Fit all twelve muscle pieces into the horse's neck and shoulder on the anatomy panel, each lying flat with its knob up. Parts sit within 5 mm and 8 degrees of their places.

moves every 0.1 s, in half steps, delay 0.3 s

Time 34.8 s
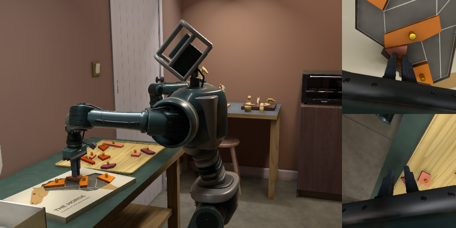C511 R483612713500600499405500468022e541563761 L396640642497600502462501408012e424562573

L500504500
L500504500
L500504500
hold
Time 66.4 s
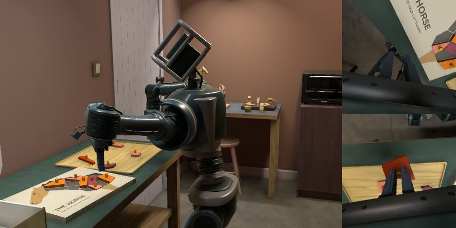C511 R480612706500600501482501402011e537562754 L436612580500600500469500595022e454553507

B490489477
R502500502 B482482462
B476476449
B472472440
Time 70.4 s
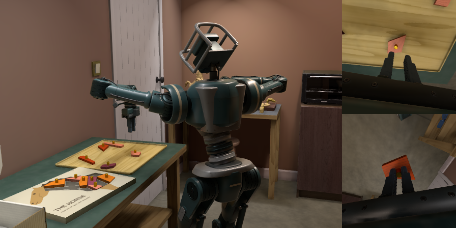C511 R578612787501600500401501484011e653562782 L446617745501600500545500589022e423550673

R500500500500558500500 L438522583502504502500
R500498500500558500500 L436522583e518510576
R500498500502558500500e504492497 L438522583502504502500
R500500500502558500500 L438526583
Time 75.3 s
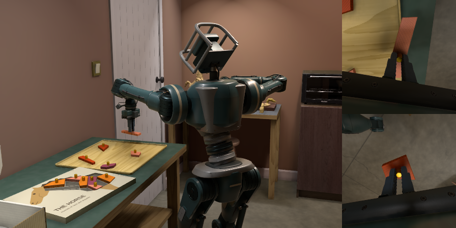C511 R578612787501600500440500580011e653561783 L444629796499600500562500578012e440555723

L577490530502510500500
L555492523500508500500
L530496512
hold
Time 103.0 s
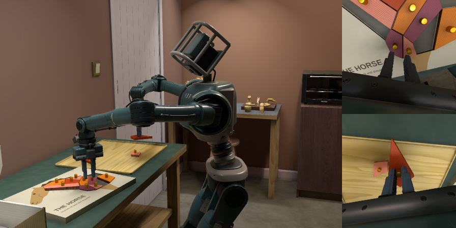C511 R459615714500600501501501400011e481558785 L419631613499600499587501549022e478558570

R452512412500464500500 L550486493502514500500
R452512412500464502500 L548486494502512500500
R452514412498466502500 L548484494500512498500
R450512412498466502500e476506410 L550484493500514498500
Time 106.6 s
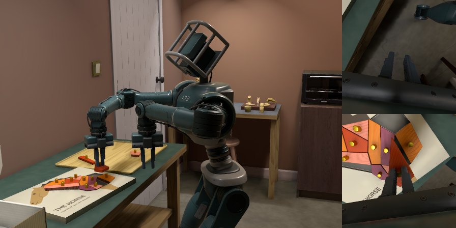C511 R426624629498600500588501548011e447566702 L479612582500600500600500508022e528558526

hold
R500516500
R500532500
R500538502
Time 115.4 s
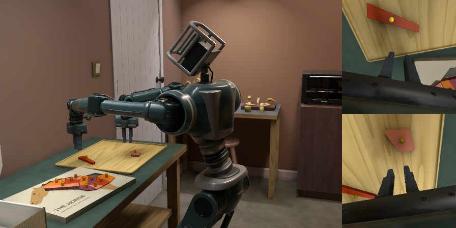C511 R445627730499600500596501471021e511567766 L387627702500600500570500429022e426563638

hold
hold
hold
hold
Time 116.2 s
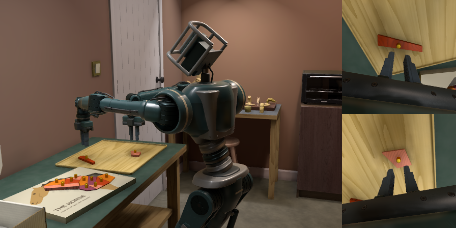C511 R451626738499600501593501463021e520567769 L391627716500600501564501423022e424563648

R501556504498500502500 L501556504
R500556502 L502558502
R500548500 L500548502
R500534498 L500532502
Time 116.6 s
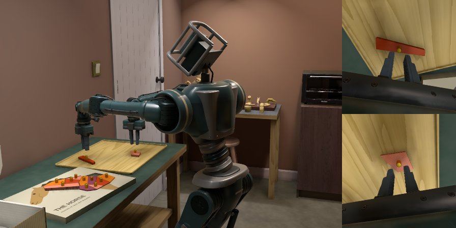C511 R452634739499600500593501463021e520570769 L391635717500600500564501423022e424565650

R502520500 L500518500
L500506500
R500502500
hold
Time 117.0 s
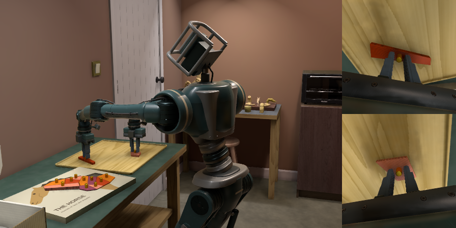C511 R452643739499600499593501463021e520576768 L391644717500600500563500423022e425571651

hold
L500500500
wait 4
R500498500500500500478 L500500500498500500478
hold
R500500500 L500500500500500500500
hold
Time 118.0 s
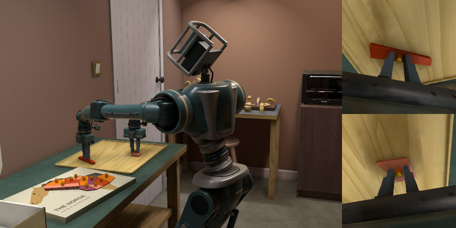C511 R452644739499600499593501463021e520576768 L391644717500600501564501423022e425571651

hold
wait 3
R500476500 L502474498
R498454500500496500500e498470502 L505448493500496500500
R498454498500484500500 L521434475500482500500
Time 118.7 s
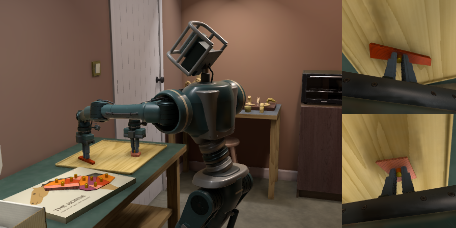C511 R452644739498600499593501463012e520576768 L391644717500600500564500423012e425571652

R499468496500472498500 L544440454500470498500
R497476496500466500500 L556454438500464498500
R496476497500464500500 L563466431500462498500
R496476497502464500500 L567472427500462498500e496466412
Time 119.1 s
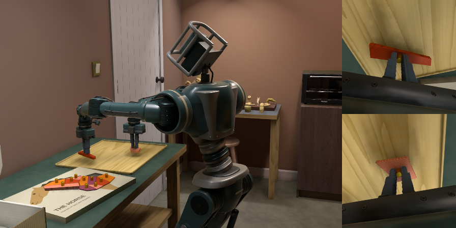C511 R451637739498600499595501468012e520572769 L393635715499600500568500427012e423566647

R495476495502466500500 L567474427498462498500e501474419
R495478493500466500500 L567474427498462498500e506482421
R493480491500466500500 L567474429498462498500e510486422
R491480491500464500500 L567474429500462498500e514488422
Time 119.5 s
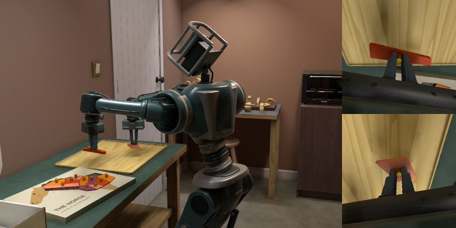C511 R451632738499600499600501490012e519570768 L405627702499600501583501445012e421558627

R493480491500466500500 L567474429500462498500
R493482493500472502500 L567474427498462498500
R495488495500480502500 L565474429498462500500
R497494496500490500500 L565474429498464500500
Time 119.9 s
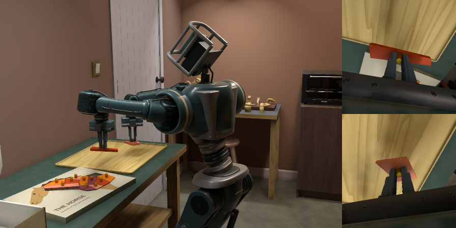C511 R449627736499600500599501517012e518568767 L419622687500600500595500470012e423555610

L563476431500464498500
L555480442500470498500
L541484456498474498500
L521490477498468498500
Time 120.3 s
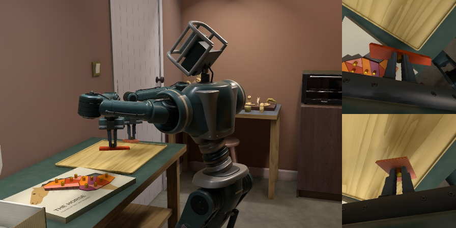C511 R448624735499600500594501535012e517566766 L433616671499600500600501498012e428556594

L507498493500458500500
L500500500500444500500e502494500
L500500500498430500500
L500500500498422500500
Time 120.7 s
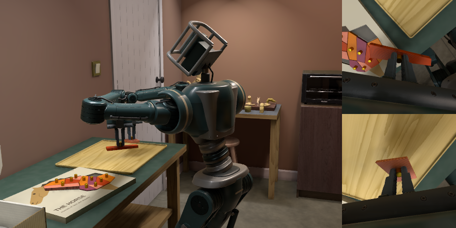C511 R448624735499600500594501535012e517566766 L444612660500600500597500525012e432558585

R500498500500498500500 L500500500500422500500
L500500500500422500500
L500500500500422500500e502492500
L500500500500436500500
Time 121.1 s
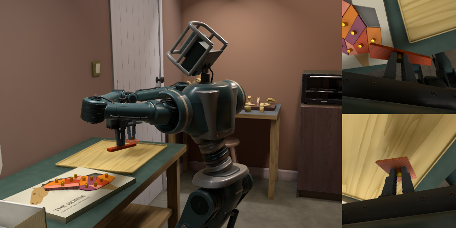C511 R448624735499600500594501535012e517567766 L444612660500600500578500562012e432557585

L500498500500454500500
L500500500500474500500
L500500500
hold
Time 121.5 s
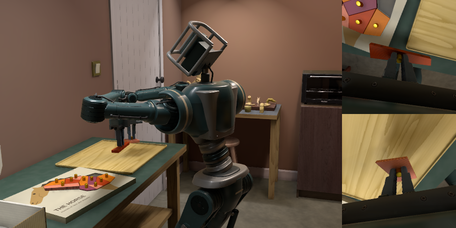C511 R448624735499600500593501536012e517566766 L444612660500600500527500596012e432557585

hold
B500502504
B499506514
B498512529
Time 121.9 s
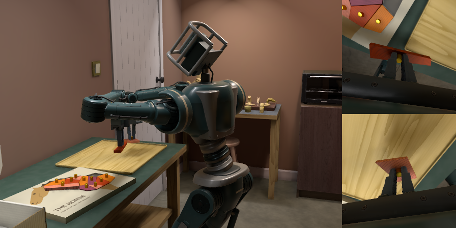C511 R448624735499600500593501536012e517566766 L444612660500600500515500599012e432557585

B497518543
B496523555
B495527564
B495530569
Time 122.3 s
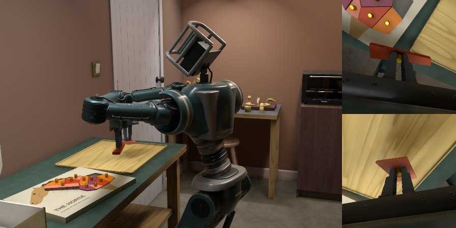C511 R442624726499600499591501542012e511566762 L442612651500600500510500600012e434557578

B495531572
B495529570
B495527565
B496523556
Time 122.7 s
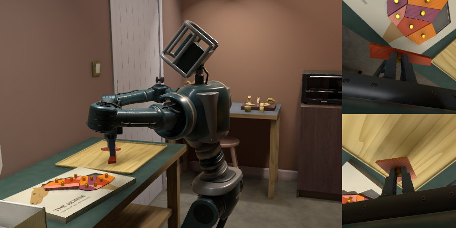C511 R425624694499600500581501559012e487566744 L440612620500600500490500599012e446557549

R500500502 B497519545
B498513532
B499507517
hold
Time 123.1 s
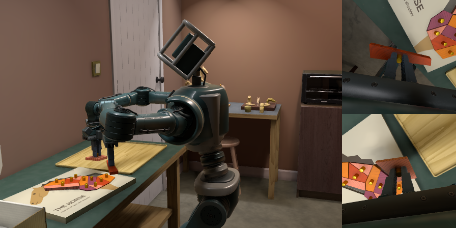C511 R415624660499600500568501573012e466566720 L444612590500600501471499596012e464557521

hold
hold
hold
hold
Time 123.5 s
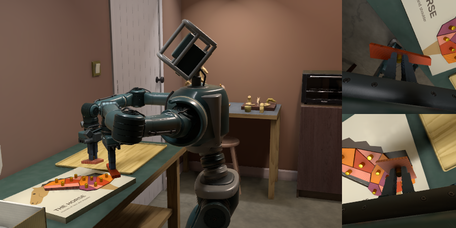C511 R414624652499600500565501576012e460566712 L446612584500600500467500594012e471557512

R500514500 L500500500500482500500
R502528500 L500500500500462500500
R502534498 L500500500500446500500
R501530496 L500500500500434500500
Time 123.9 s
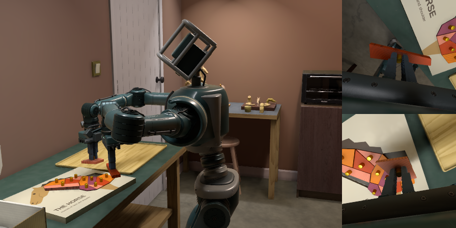C511 R414624653499600499565501576012e460567712 L446612584500600500466500594012e471557513

R500520498 L500500500500440500500
R500508500 L500498500500456500500
R500502500 L500498500500476500500
hold
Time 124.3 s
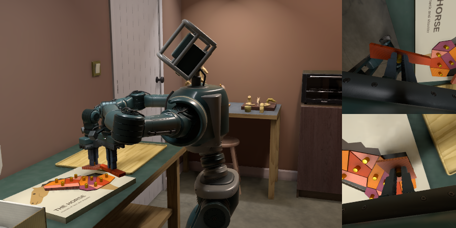C511 R414631652499600499565501576012e460570712 L446612584499600500430499571012e471557513

R500500500
hold
hold
hold
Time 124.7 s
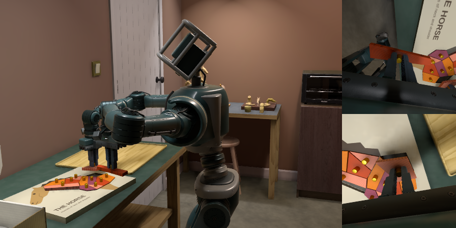C511 R414632652499600499565501576012e460571712 L446612584499600500420499560012e471557513

hold
R500500502
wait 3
R500512500510502501500
R500522500518502502500
R500522500516502502500
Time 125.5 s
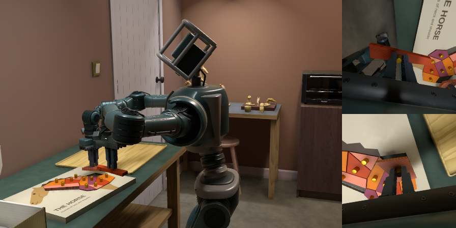C511 R414632652499600499565501576012e460571712 L446612584499600500420499560012e471557513

R500518500510500501500
R500516500506500499500
R500512500
R499506496
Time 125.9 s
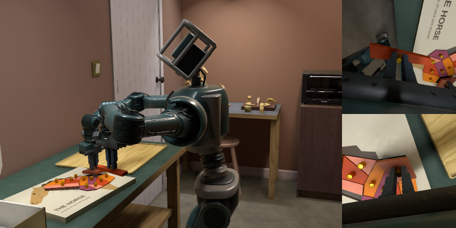C511 R414636652499600510566494575012e459571707 L446612584499600500420499560012e471557513

R501502494498500500500
R501502496492500501500
R500504500486500500500
R500508502484500498500
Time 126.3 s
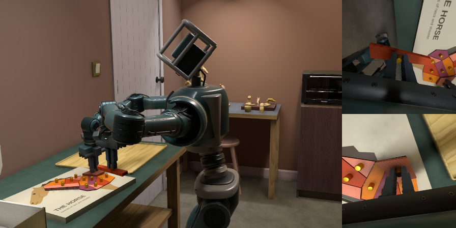C511 R414638652499599511566492574012e459573705 L446612584499600500420499560012e471557513

R500510502486500500500
R501508504
R500504502498500500500
R500504502
